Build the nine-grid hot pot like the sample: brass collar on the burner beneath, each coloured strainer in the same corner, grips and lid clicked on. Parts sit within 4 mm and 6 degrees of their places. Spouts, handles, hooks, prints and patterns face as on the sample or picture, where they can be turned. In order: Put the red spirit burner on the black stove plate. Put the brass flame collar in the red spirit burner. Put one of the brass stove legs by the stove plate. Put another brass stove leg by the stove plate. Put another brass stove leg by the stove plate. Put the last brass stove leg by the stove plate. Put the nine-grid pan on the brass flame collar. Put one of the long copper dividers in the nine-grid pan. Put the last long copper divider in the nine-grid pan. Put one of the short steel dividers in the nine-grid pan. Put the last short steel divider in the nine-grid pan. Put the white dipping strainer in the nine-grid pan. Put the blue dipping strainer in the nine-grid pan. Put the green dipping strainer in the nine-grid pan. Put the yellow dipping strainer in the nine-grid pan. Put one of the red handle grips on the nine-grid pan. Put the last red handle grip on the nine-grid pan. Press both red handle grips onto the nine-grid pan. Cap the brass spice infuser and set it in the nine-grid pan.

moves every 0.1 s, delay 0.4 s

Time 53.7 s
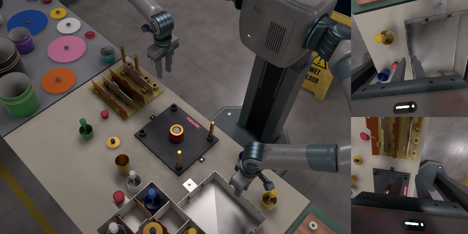C556 R488783503501600499570500571040e449710576 L561804378500600500427500432027e638700364

R452508555
R456508551
R466507540501500501500
R476505529
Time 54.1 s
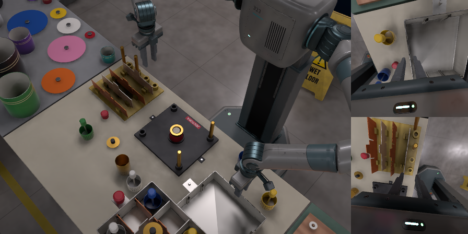C556 R472785521501600499570500571040e458710602 L561804378500600500427500432027e638700364

R487503517
hold
hold
hold
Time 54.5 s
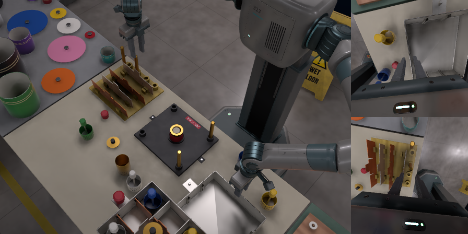C556 R458787535501600499571500571040e468711619 L561804378500600500427500432027e638700364

hold
hold
hold
hold
R502499498
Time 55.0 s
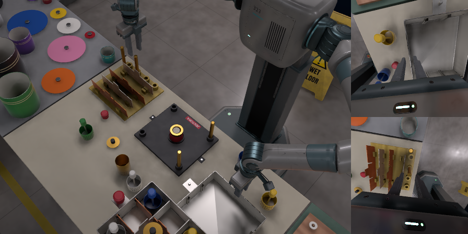C556 R456788538500600500571500571040e470711622 L561804378500600500426500432027e637700364

hold
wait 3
R502506500
R502514501
R502524501500501500500
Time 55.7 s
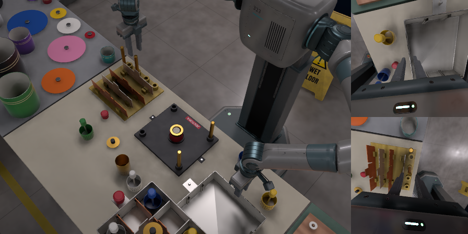C556 R456788538500600500571500571040e470712622 L561804378500600500427500432027e637700364

R502530501
R502531501
R502527500
R501519500
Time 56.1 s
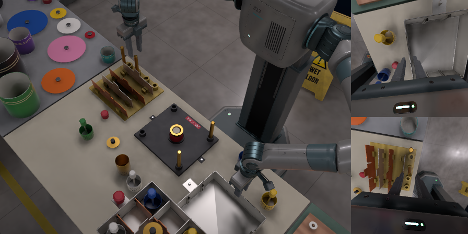C556 R456791538500600500571500571040e470712622 L561804378500600500427500432027e637700364

R501513500
hold
hold
hold
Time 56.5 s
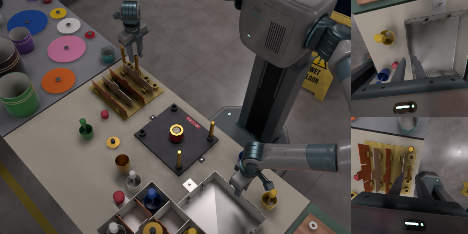C556 R456800538500600500571500570040e469713620 L561804378500600500427500432027e637700364

R501499501500500500467
hold
hold
R501499500
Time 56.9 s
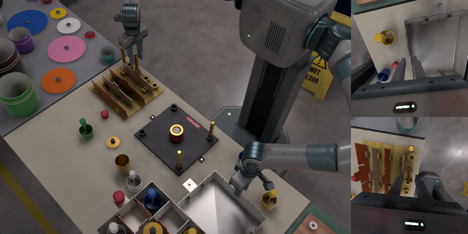C556 R456802538500600500571500570040e468714620 L561804378500600500427500432027e637700364

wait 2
R501490500
R502479500
R502461497
R503446492
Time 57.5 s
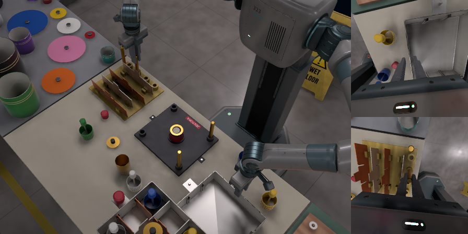C556 R456803538500600500571500570015e468714620 L561804378500600500427500432027e637700364

R504440479
R506443464e478488468 Le498502500
R508459448e468489449
R509476435e463489436
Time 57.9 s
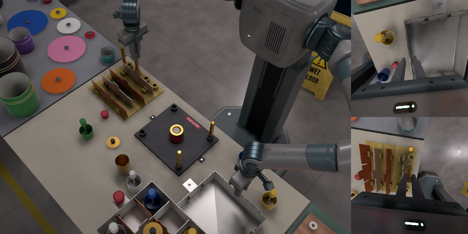C556 R456796538500600500571500570015e469713621 L561804378500600500427500432027e637700364

R510492428
R511502425
R511507425
R512511425
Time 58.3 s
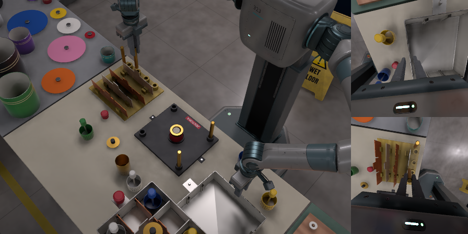C556 R458780527500600500571500570015e464710614 L561804378500600500427500432027e637700364

R512512425
R512514424e485505419
R511515424e490504420
R511516425
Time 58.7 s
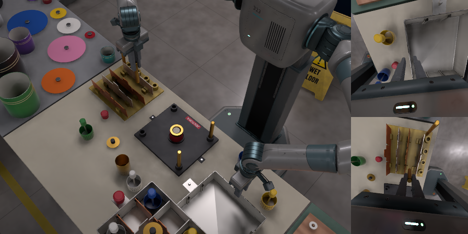C556 R460781504500600501571499570015e453709591 L561804378500600500426500432027e638700364

R510517426
R510519428
R509518437
R508516448499499501500
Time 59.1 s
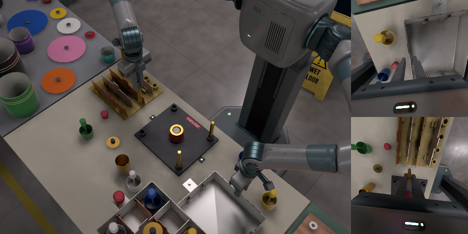C556 R464785480501600501571499570015e448710566 L561804378500600500427500432027e638700364

R505511465
R503507480
hold
hold
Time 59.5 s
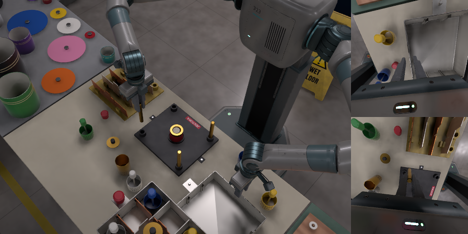C556 R466791459501600501571499570015e448713543 L561804377500600500427500432027e638700364

hold
hold
hold
hold
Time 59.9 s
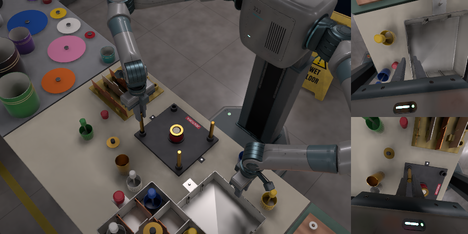C556 R467794451500600500571500571015e450715534 L562804377500600500427500432027e638700364

hold
R500499502
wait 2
R500504502
R499508502
R499514502
R500516502
R500518502
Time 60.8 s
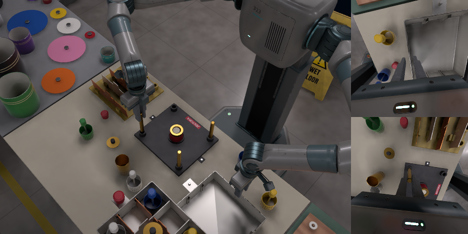C556 R467794451500600500571500571015e450715534 L561804377500600500427500432027e638700364

R501519502
R500520502
R500520502
R500515502
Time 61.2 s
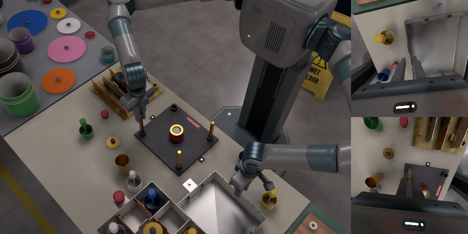C556 R467797452500600500571500571015e450717535 L561804377500600500427500432027e638700364

hold
hold
hold
R500507502
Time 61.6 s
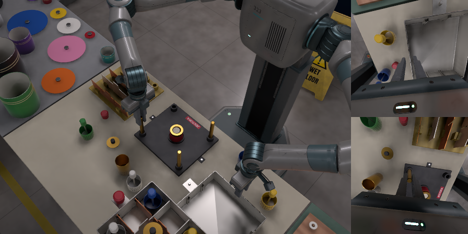C556 R467802452500600499571501571015e450720534 L562804377500600500427500432027e638700364

R500504502
R500502502
R500500502500500500518
R500499503
hold
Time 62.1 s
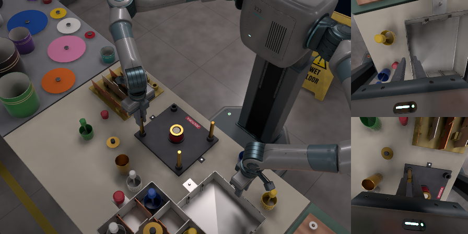C556 R467802451500600500571500571015e450720534 L562804378500600500427500432027e638700364

hold
hold
hold
R501497501
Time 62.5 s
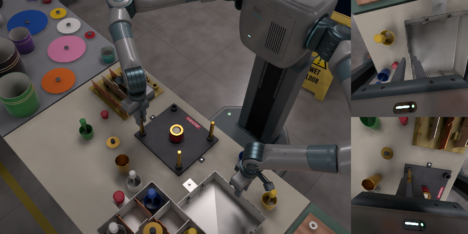C556 R467802451500600500571500571015e450720534 L561804377500600500427500432027e638700364

R501490500
R501479501
R499464506
R497453516e496473514
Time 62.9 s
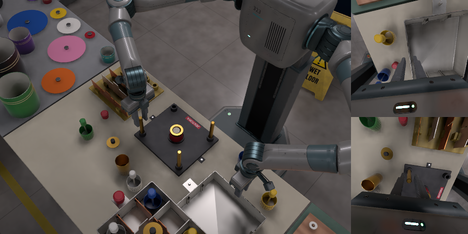C556 R467802452500600500571500571033e450720535 L561804377500600500427500432027e638700364

R492454534
R487464552
R483477566
R481486572500501500507
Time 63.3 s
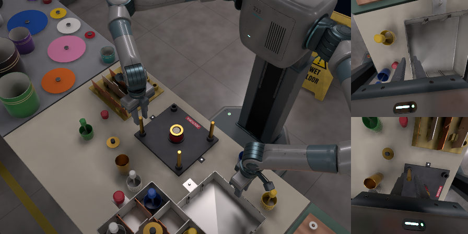C556 R467797452500600500571500571033e450717535 L561804377500600500427500432027e638700364

R481492575
R480495575
R481497576501500499500e510498574
R481498576
